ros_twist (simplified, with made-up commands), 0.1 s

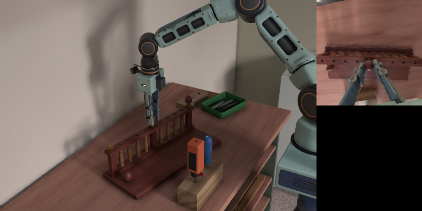R 591 43 164, 0 0 -100, 5 -100 0, 27. Base. Camera -139 1143 938, 47 -74 -48, -85 -52 -4

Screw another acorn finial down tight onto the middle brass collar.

twist: {linear: {x: -0.001, y: 0.005, z: 0.000}, angular: {x: -0.07, y: 0.04, z: -2.10}}
gripper: {position: 0.022}
cmd_vel: {linear: {x: 0.000, y: 0.000}, angular: {z: 0.00}}
